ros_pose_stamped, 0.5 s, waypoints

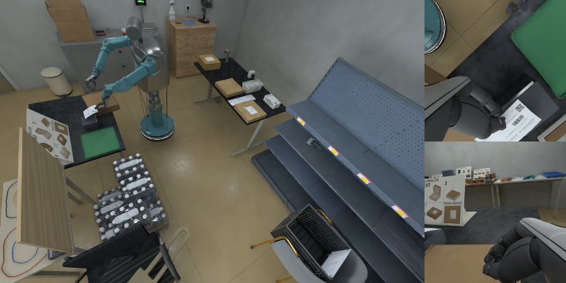R 565 -89 892, 5 73 -68, 100 -7 0, 0, tips 15 38 124, 21 51 125, 4 51 125. L 581 205 894, 95 3 -31, 31 1 95, 0, tips 15 -43 124, 21 -52 124, 4 -52 125. Base. Camera 429 1678 2104, -42 -46 -78, -85 50 16
right_pose: {position: {x: 0.5647, y: -0.0891, z: 0.8917}, orientation: {x: -0.672, y: -0.623, z: -0.293, w: 0.274}}
right_gripper: {position: 0.0000}
right_thumb: {thumb_x: 0.0151, thumb_y: 0.0379, thumb_z: 0.1242}
right_index: {index_x: 0.0209, index_y: 0.0508, index_z: 0.1254}
right_middle: {middle_x: 0.0043, middle_y: 0.0506, middle_z: 0.1254}
left_pose: {position: {x: 0.5812, y: 0.2045, z: 0.8940}, orientation: {x: 0.564, y: 0.581, z: 0.422, w: 0.409}}
left_gripper: {position: 0.0000}
left_thumb: {thumb_x: 0.0151, thumb_y: -0.0431, thumb_z: 0.1238}
left_index: {index_x: 0.0207, index_y: -0.0520, index_z: 0.1244}
left_middle: {middle_x: 0.0038, middle_y: -0.0522, middle_z: 0.1251}
base: {forward: 0.0000, left: 0.0000, turn_left: 0.000}

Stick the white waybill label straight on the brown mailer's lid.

right_pose: {position: {x: 0.5748, y: -0.0880, z: 0.8902}, orientation: {x: -0.667, y: -0.632, z: -0.287, w: 0.272}}
right_thumb: {thumb_x: 0.0159, thumb_y: 0.0464, thumb_z: 0.1221}
right_index: {index_x: 0.0210, index_y: 0.0458, index_z: 0.1236}
right_middle: {middle_x: 0.0043, middle_y: 0.0480, middle_z: 0.1244}
left_pose: {position: {x: 0.5395, y: 0.1010, z: 0.8912}, orientation: {x: 0.547, y: 0.597, z: 0.434, w: 0.396}}
left_thumb: {thumb_x: 0.0204, thumb_y: -0.0803, thumb_z: 0.1015}
left_index: {index_x: 0.0192, index_y: -0.0294, index_z: 0.1117}
left_middle: {middle_x: 0.0051, middle_y: -0.0384, middle_z: 0.1174}
